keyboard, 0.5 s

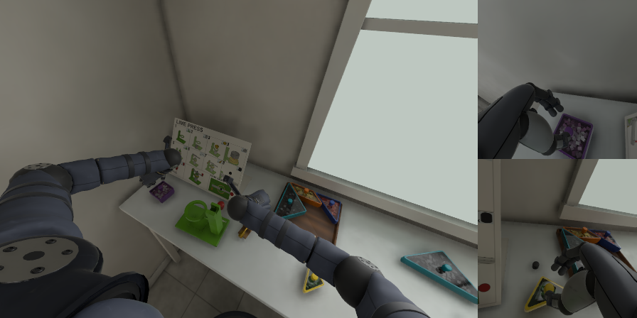R 61 639 404, -12 94 32, 86 -6 51, 34, tips 15 22 124, 24 71 125, 6 72 125, -10 40 66, -21 39 60. L -363 615 508, -10 95 29, 98 5 18, 35, tips 15 -22 125, 23 -72 126, 6 -71 126, -10 -40 66, -22 -39 59. Base. Camera 1596, 0 70 72, 100 0 0

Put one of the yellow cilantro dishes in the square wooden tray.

R> a1 f8 w1 k1 L> a5 f2 x1
